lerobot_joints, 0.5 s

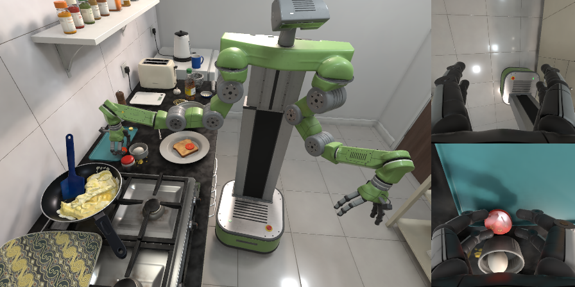R joints 78 24 48 32 132 131 -134, 189 -733 16, 0 0 -100, -99 -13 0, 42, tips 19 -30 133, 18 28 133, -18 28 133, -18 -25 131. L joints 41 -38 90 70 123 163 169, 379 371 71, 19 -16 -97, 7 -98 17, 126, tips 18 74 147, 18 -74 147, -18 -74 147, -18 74 147. Torso joints 590. Base. Camera 992 -84 848, -75 -14 -65, -20 98 2
{"right_j1.pos": 78.5, "right_j2.pos": 24.5, "right_j3.pos": 47.6, "right_j4.pos": 32.5, "right_j5.pos": 131.8, "right_j6.pos": 131.5, "right_j7.pos": -134.2, "right_grip.pos": 34, "right_thumb_x.pos": 18.7, "right_thumb_y.pos": -30.0, "right_thumb_z.pos": 132.9, "right_index_x.pos": 18.4, "right_index_y.pos": 28.3, "right_index_z.pos": 132.7, "right_middle_x.pos": -18.4, "right_middle_y.pos": 28.0, "right_middle_z.pos": 132.8, "right_ring_x.pos": -18.4, "right_ring_y.pos": -25.0, "right_ring_z.pos": 131.2, "left_j1.pos": 40.6, "left_j2.pos": -38.3, "left_j3.pos": 89.5, "left_j4.pos": 69.9, "left_j5.pos": 123.0, "left_j6.pos": 162.8, "left_j7.pos": 169.0, "left_grip.pos": 100, "left_thumb_x.pos": 18.4, "left_thumb_y.pos": 74.0, "left_thumb_z.pos": 146.6, "left_index_x.pos": 18.4, "left_index_y.pos": -74.1, "left_index_z.pos": 146.5, "left_middle_x.pos": -18.4, "left_middle_y.pos": -74.1, "left_middle_z.pos": 146.5, "left_ring_x.pos": -18.4, "left_ring_y.pos": 74.1, "left_ring_z.pos": 146.5, "t1.pos": 590.5, "forward.pos": 0.0, "left.pos": 0.0, "turn_left.pos": 0.0}

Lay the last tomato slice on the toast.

{"right_j1.pos": 78.5, "right_j2.pos": 24.8, "right_j3.pos": 47.3, "right_j4.pos": 32.4, "right_j5.pos": 131.9, "right_j6.pos": 131.3, "right_j7.pos": -134.1, "right_grip.pos": 42, "right_thumb_x.pos": 18.2, "right_thumb_y.pos": -34.3, "right_thumb_z.pos": 133.8, "right_index_x.pos": 18.4, "right_index_y.pos": 33.8, "right_index_z.pos": 133.3, "right_middle_x.pos": -18.4, "right_middle_y.pos": 34.2, "right_middle_z.pos": 133.7, "right_ring_x.pos": -18.4, "right_ring_y.pos": -35.8, "right_ring_z.pos": 134.5, "left_j1.pos": 40.6, "left_j2.pos": -38.2, "left_j3.pos": 89.6, "left_j4.pos": 69.9, "left_j5.pos": 123.0, "left_j6.pos": 162.8, "left_j7.pos": 168.9, "left_grip.pos": 100, "left_thumb_x.pos": 18.4, "left_thumb_y.pos": 74.0, "left_thumb_z.pos": 146.6, "left_index_x.pos": 18.4, "left_index_y.pos": -74.1, "left_index_z.pos": 146.5, "left_middle_x.pos": -18.4, "left_middle_y.pos": -74.1, "left_middle_z.pos": 146.5, "left_ring_x.pos": -18.4, "left_ring_y.pos": 74.1, "left_ring_z.pos": 146.5, "t1.pos": 590.4, "forward.pos": 0.0, "left.pos": 0.1, "turn_left.pos": 0.0}
